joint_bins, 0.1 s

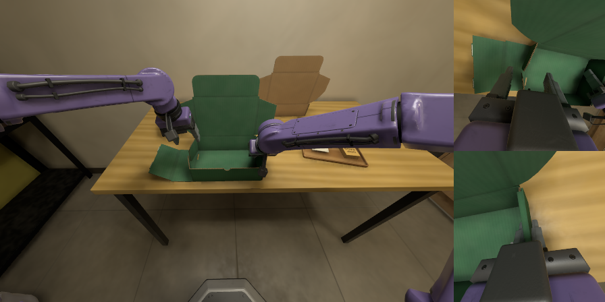R joints 148 19 33 111 -65 -44 84, 564 -131 28, 54 0 -84, 0 -100 0, 13. L joints 151 24 37 95 -21 -69 59, 552 131 124, 28 -13 -95, 0 -99 14, 66. Torso joints 494. Base. Head -1 43. Camera 132 -1 455, 73 -1 -68, -2 -100 0

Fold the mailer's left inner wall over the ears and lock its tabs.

128 128 128 128 128 128 128 12 128 120 126 131 119 137 133 179 128 128 128 128 128 128
